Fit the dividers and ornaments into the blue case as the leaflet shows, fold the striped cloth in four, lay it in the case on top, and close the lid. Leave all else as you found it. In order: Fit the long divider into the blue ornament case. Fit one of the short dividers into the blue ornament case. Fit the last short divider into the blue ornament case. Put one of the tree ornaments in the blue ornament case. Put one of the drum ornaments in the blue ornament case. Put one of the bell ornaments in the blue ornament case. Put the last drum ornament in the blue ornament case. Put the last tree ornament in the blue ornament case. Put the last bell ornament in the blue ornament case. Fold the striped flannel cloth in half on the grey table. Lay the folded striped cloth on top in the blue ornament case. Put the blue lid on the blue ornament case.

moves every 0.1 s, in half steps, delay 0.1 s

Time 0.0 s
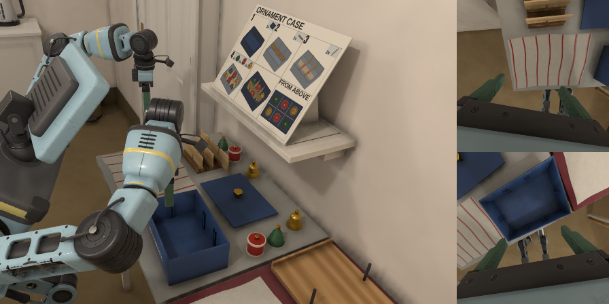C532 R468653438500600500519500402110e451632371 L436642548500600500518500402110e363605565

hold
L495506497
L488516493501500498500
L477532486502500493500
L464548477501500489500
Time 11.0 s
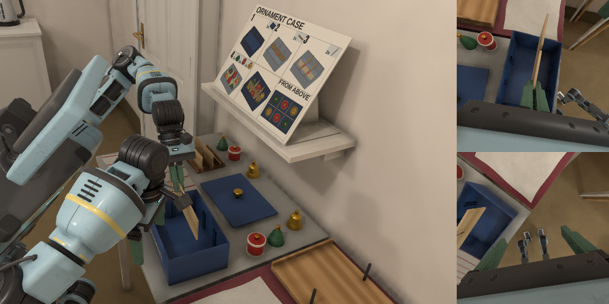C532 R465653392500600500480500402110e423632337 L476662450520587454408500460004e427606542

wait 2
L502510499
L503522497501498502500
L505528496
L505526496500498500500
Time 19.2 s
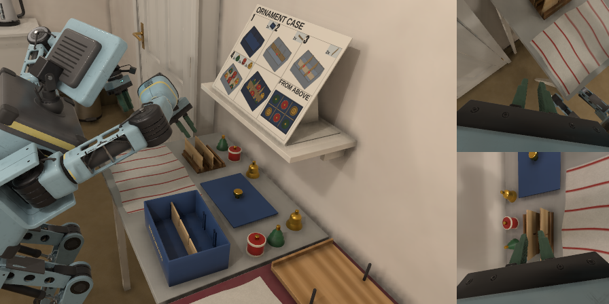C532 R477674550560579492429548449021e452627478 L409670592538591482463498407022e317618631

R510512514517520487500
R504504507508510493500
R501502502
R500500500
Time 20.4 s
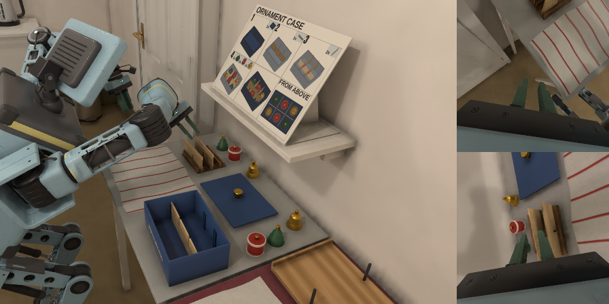C532 R479677551561578490426553459021e453630480 L409670592538591482463498407022e317618631

R510552470483500534500
R507548475483500532500
R505540482485502527500
R502536487488500524500
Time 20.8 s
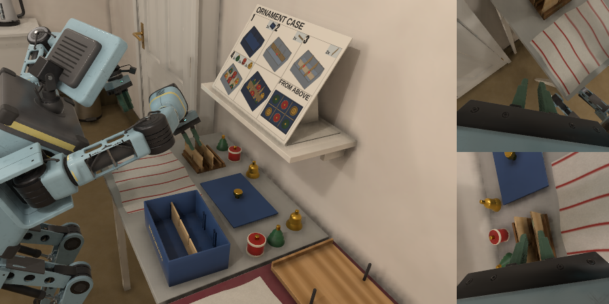C532 R480687546542589480416529455021e455636481 L409670592538591482463498407022e317618631

R503534489488500522500
R503528491489500520500
R502524491493500517478
R500514494497500509500
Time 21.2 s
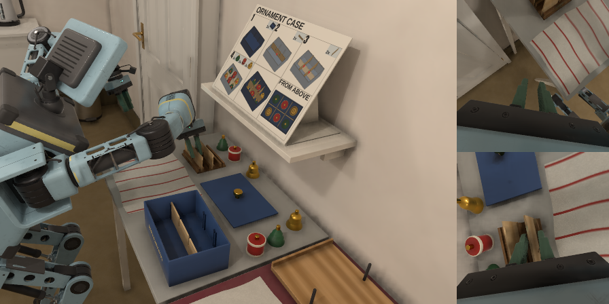C532 R481694544527592472412511453021e455641483 L409670592538591482463498407022e317618631

hold
hold
R501498502
R501486502
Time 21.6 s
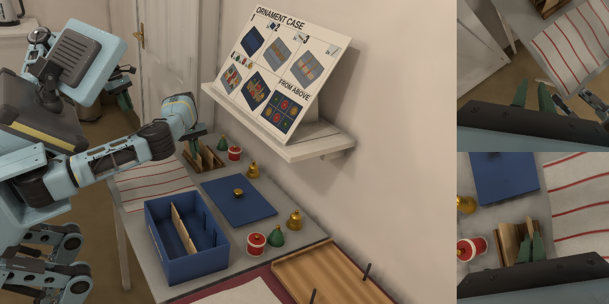C532 R481695543525593471412509453003e455642483 L409670592538591482463498407022e317618631

R500472500
R500460500
R499452498e489462503
R498456501e487462504
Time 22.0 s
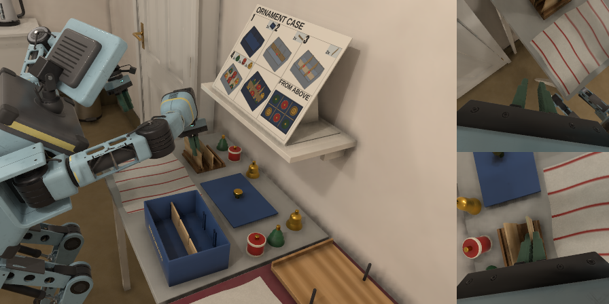C532 R481688543525593471412509453003e454637483 L409670592538591482463498407022e317618631

R500466500e489470503
R500482500e494486502
hold
hold
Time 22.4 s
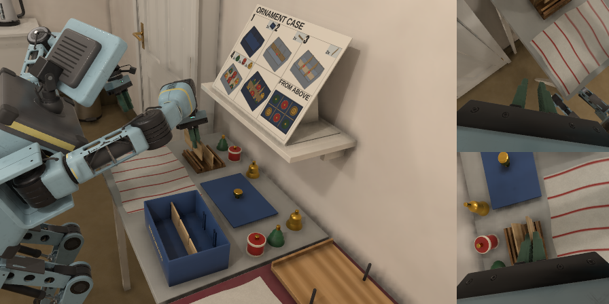C532 R481682543525593471412509453003e452633483 L409670592538591482463498407022e317618631

hold
R500496487500494500500
R499492469498488501500
R500484444498478501500
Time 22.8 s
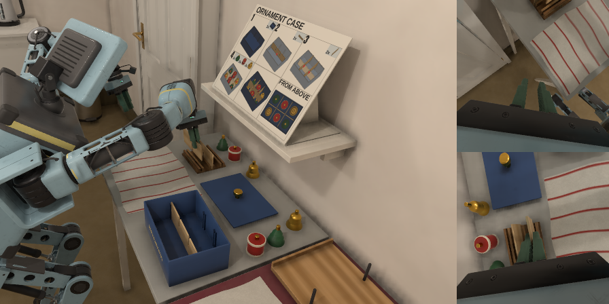C532 R481681540526592472414509449003e454632480 L409670592538591482463498407022e317618631

R502480422499468502500
R507476406499462504500
R509474399498460507500
R513472396498458509500
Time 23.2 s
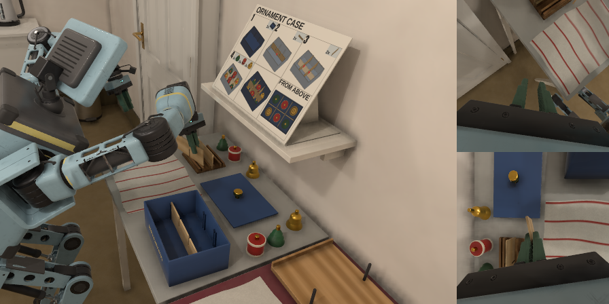C532 R482676521531593479431507428003e459628456 L409670592538591482462498407022e317618631

R515470395498458509500
R517472395496460507500
R517472395496458507500e484502384
R519474394498458507500
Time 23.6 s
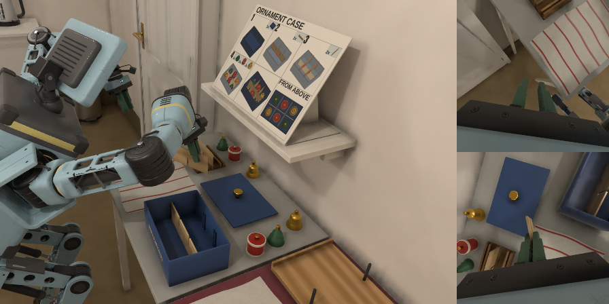C532 R485670498531594488458502409003e458629429 L409670592538591482462497407022e317618631

R517476395498458507500
R517480395498458507500
R515484395497458505500
R514488394497458505500
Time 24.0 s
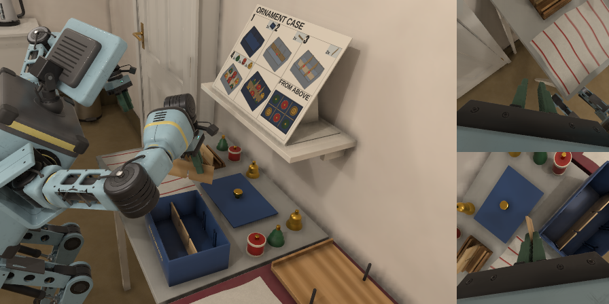C532 R488666478529596496485501401003e453633411 L409670592538591482462497407022e317618631

R514490392499458502500
R512494392499458502500
R512496394499458502500e458550435
R511496398499460502500
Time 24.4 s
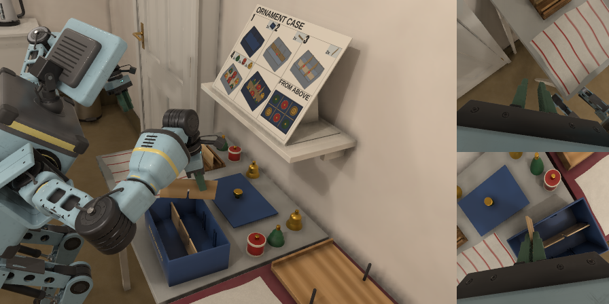C532 R491664455527596505517501401003e443642392 L409670592538591482462498407022e317618631

R510498407498464501500
R507496433498474499500
R504498459499484498500
R503500482
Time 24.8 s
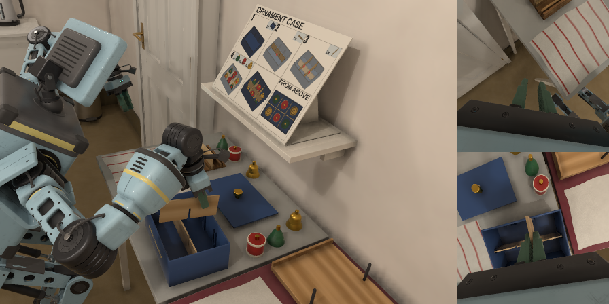C532 R493663437526596511540500408003e434650381 L409670592538591482463498407022e317618631

R501500496
R500500500498500501500
hold
hold
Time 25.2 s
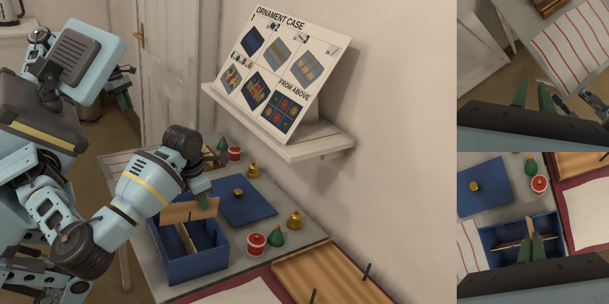C532 R493663436525596511541500409003e434650381 L409670592538591482463498407022e317618631

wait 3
R497512503
R493526504
R491532505
R491530505
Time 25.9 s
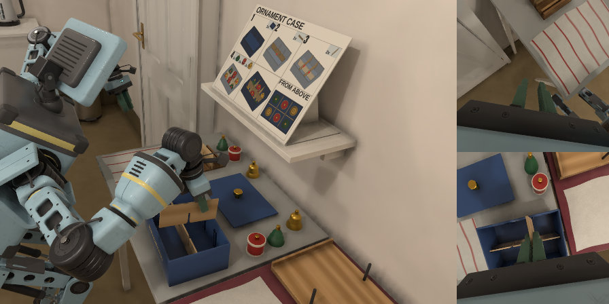C532 R492667437525596511541500409003e433651380 L409670592538591482463498407022e317618631

R495528504
R500526500
R509518503502498499500
R517510507
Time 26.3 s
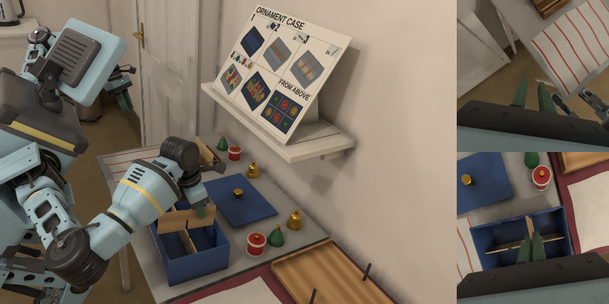C532 R491673437525596511541500409003e431653379 L409670592538591482463498407022e317618631

R510510505503500495500
R500516500503502491500
R494522495505500488500
R493528496505500488500
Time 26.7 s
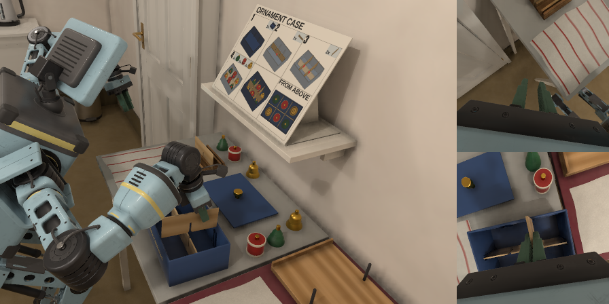C532 R493676438530595513541500409003e428655377 L409670592538591482463498407022e317618631

R495532497504500493500
R498534499
R500538500
R498544499
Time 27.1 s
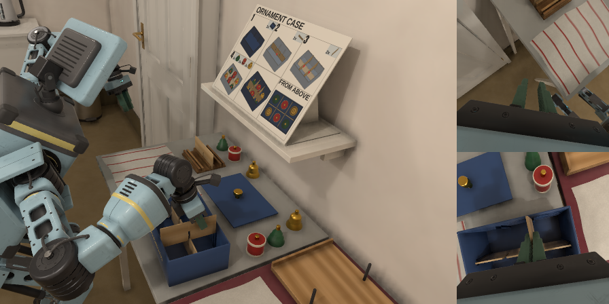C532 R492683438534593516541500409003e425657374 L409670592538591482463498407022e317618631

R499546498
R499544498
R500534500
R500524500500500500519
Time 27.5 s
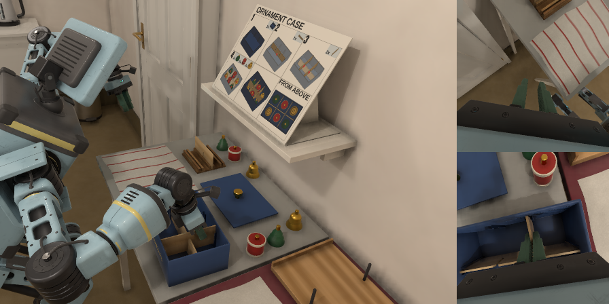C532 R492693438534593516541501409003e423658373 L409670592538591482463498407022e317618631

hold
hold
hold
hold
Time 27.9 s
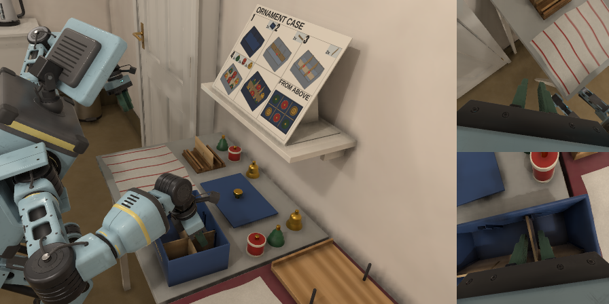C532 R492695438534593516541501409022e422658373 L409670592538591482463498407022e317618631

hold
R498484499
R493464498
R489436497
R487418498
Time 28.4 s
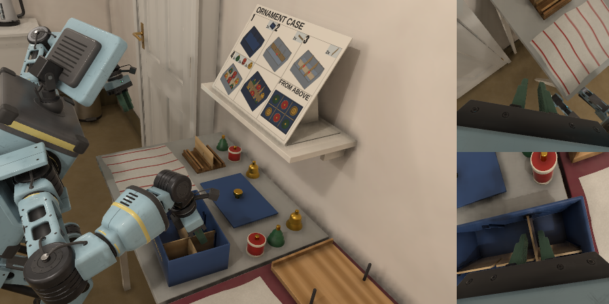C532 R491691437534593516541501409022e422658373 L409670592538591482463498407022e317618631

R486418510502506499500
R488430529504514499500
R492448557505524496500
R494466583509532495500
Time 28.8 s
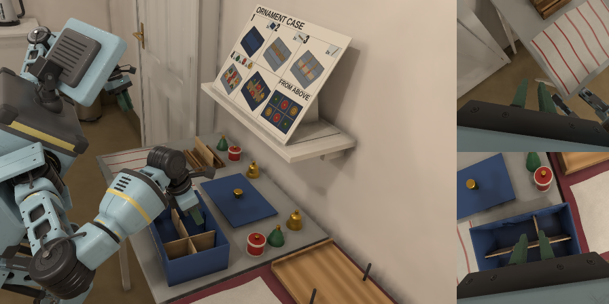C532 R488673441536592515534502406022e429654377 L409670592538591482463498407022e317618631

R496482599510536493500e559470551
R499492602512538492500e559464558
R500498604514540492500
R500504606516540491500
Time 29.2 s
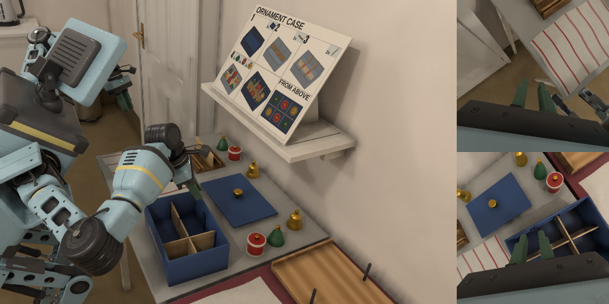C532 R487669462544589511507508401022e443647390 L409670592538591482463498407022e317618631

R500508606518538490500
R500508606518538490500
R500508604518538490500
R500508604520536490500e542478600
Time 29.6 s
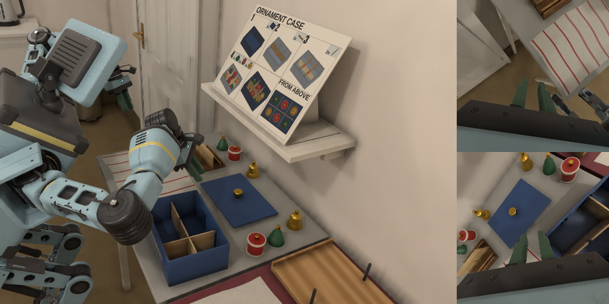C532 R488671485553585507479521404022e455642410 L409670592538591483463498407022e317618631

R500510604520536490500
R500508604522536489500
R499510607522534489500
R500510606522534489500
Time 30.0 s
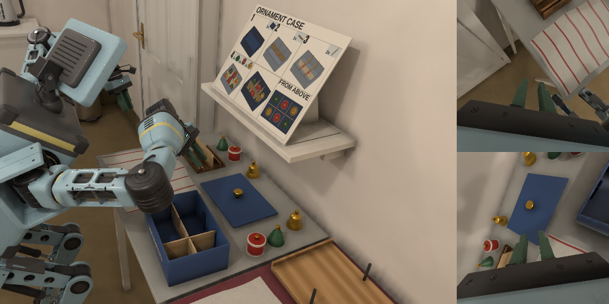C532 R488673508561579503457537418022e462640434 L409670592538591483463498407022e317618631

R500510604523534487500
R499510602525532486500
R499510602525532486500e491502609
R499508602525532486500
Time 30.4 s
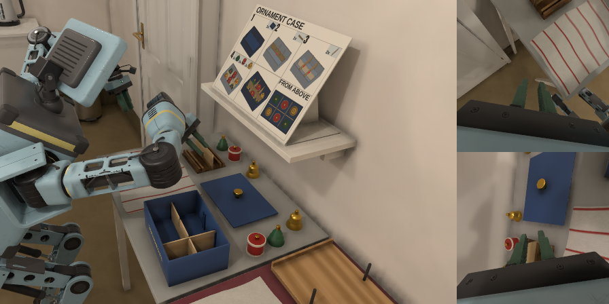C532 R488675528567574500443552436022e463641452 L409670592538591483463498407022e317618631

R500508598523528487500
R501508587522524489500
R502504562516518491500
R501504537510510493500
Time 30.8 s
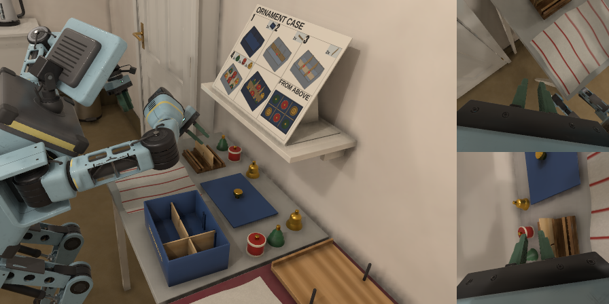C532 R488677552574568497437567462022e458643478 L409670592538591482463498407022e317618631

R501502516505504496500
hold
hold
hold
hold
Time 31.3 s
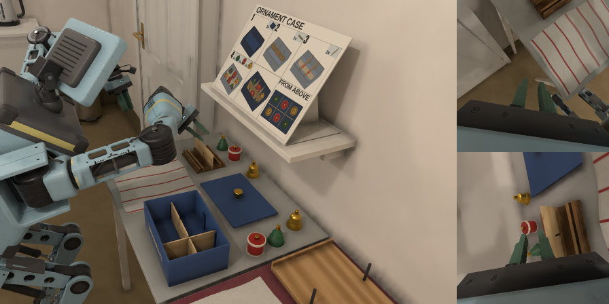C532 R488677555575566496437570466022e457643480 L409670592538591482463498407022e317618631

hold
R501498498
hold
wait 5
R503508497498500507500
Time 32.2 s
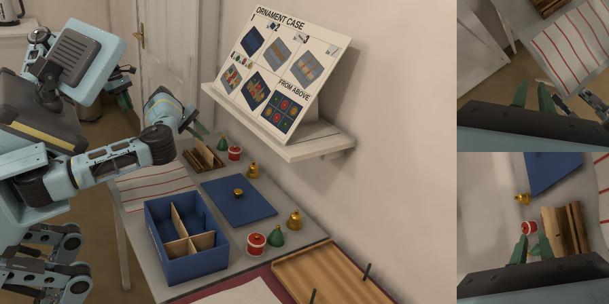C532 R488677554575566496437570466022e457643480 L409670592538591482463498407022e317618631

R505518494493500517500
R509530489486500529500
R510538484480500539500
R508538485482500537500
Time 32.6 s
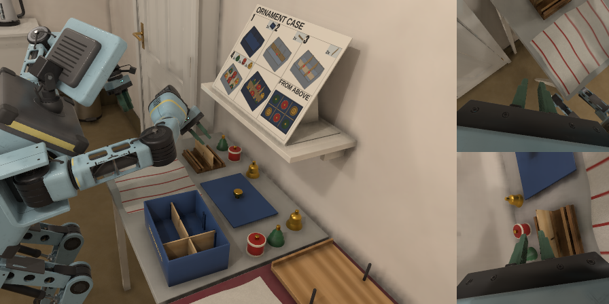C532 R490683552560579489425552460022e457645481 L409670592538591482463498407022e317618631

R503532491484498532500
R502528491485498527500
R502528491487500525500
R502528493488502524500
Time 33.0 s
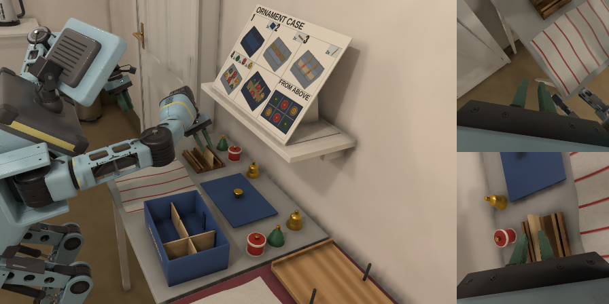C532 R491688550544588481417532455022e456648484 L409670592538591482463498407022e317618631

R500526494488500524500
R500522494489500520500
R501516496492500515478
R499510498497500509500
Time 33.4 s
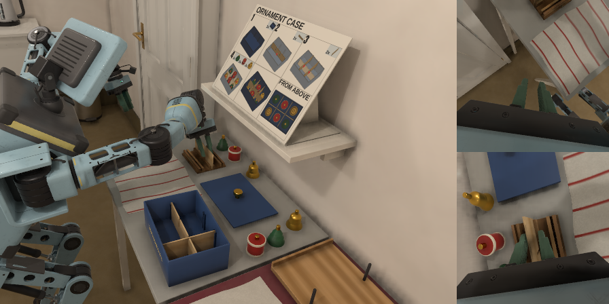C532 R491694549529592473413514453022e453650490 L409670592538591482463498407022e317618631

hold
hold
R500498500
R500490500
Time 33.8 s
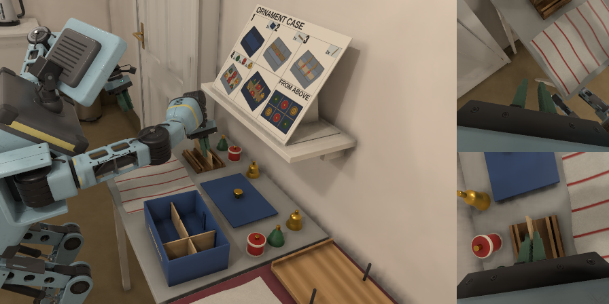C532 R491694549526593473412511453003e452651491 L409670592538591482463498407022e317618631

R499482498
R499478498
R500480500
R500486500
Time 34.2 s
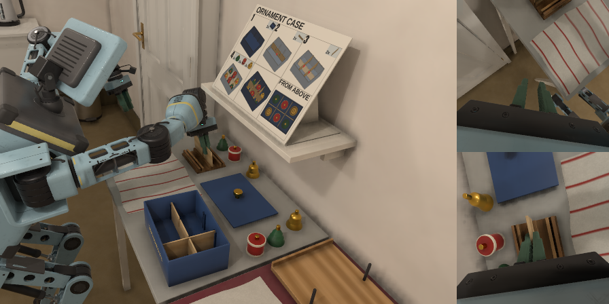C532 R491691549526593473412511453003e452649491 L409670592538591482463498407022e317618631

hold
hold
hold
R500496500503500491500e507484483
R500492500509500481500
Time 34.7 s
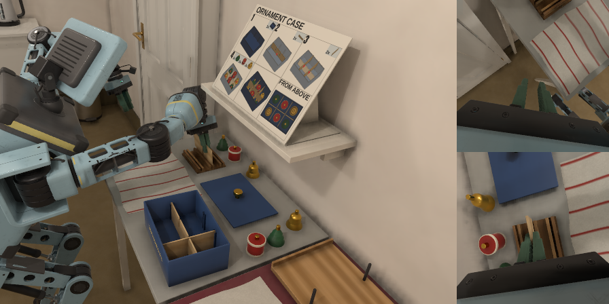C532 R491690549527592473412512453003e452647490 L409670592538591482463498407022e317618631

R498486499515500473500e522476456
R496482499519500467500
R495480497521500465500
R495480497521500465500
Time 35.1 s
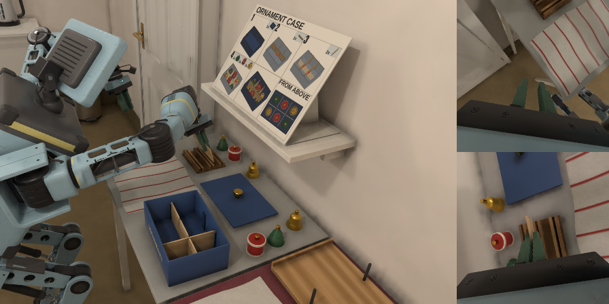C532 R490687548544588482417533455003e456643482 L409670592538591482463498407022e317618631

R493472498520500463500
R491464497521500460500
R489456493521500458500
R490454486520498461500
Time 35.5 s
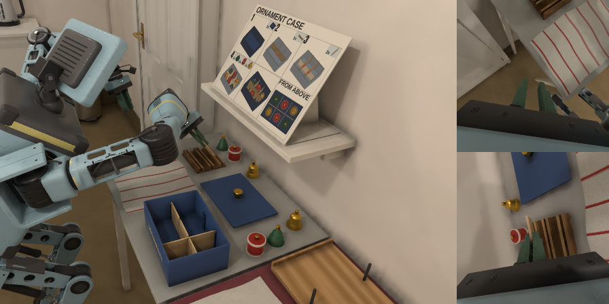C532 R488680547571571496433565464003e459638472 L409670592538591482462498407022e317618631

R489458472510492472500
R492464452497484482500
R493472429482478495500
R495480412469472507500
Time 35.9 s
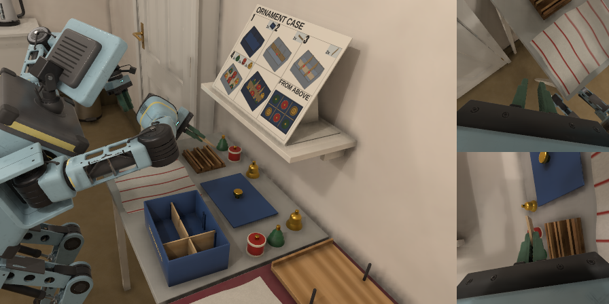C532 R486672541582556505449578464003e460635464 L409670592538591482462497407022e317618631

R497486405463468515500
R498490402461468518500e501498391
R499494404462466520500e495502391
R499496404463464522500
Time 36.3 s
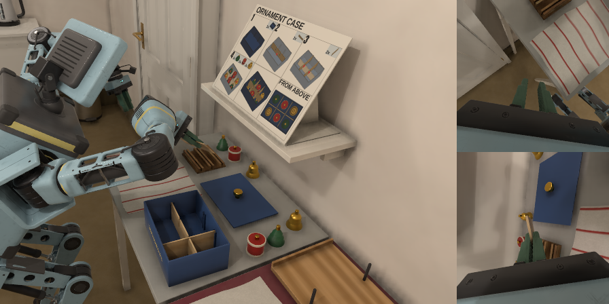C532 R485668521576564509455562435003e461632441 L409670592538591482462498407022e317618631

R499494404465462521500
R499494404465460521500
R499494406467460522500
R497496407469458522500
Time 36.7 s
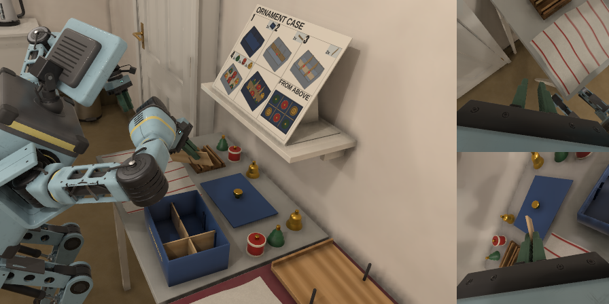C532 R484667498560579510474532409003e455634414 L409670592538591482462498407022e317618631

R497496405473456521500e470538421
R497494405475454520500e470544428
R499496404475454520500e467532437
R497494407477454521500
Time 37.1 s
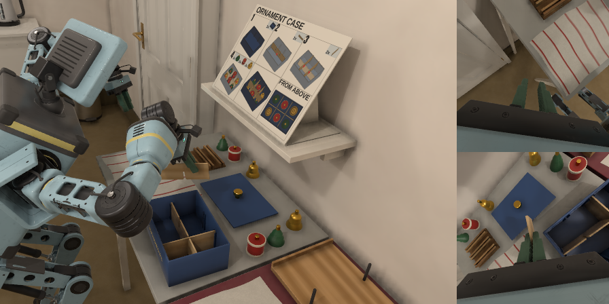C532 R484666477544589511503511401003e447642397 L409670592538591482462498407022e317618631

R496494411481454520500
R497494420484456517500
R499496440489468512500
R499498463494480508500
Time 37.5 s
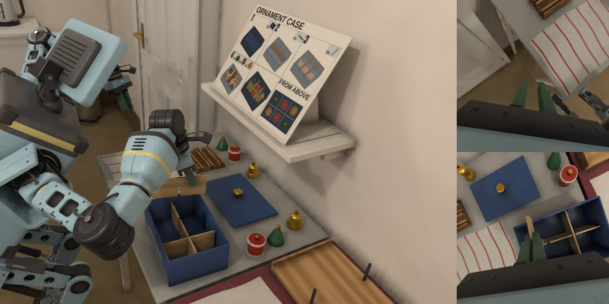C532 R483665461529595511532502405003e442645389 L409670592538591482463498407022e317618631

R499500484
hold
hold
hold
hold
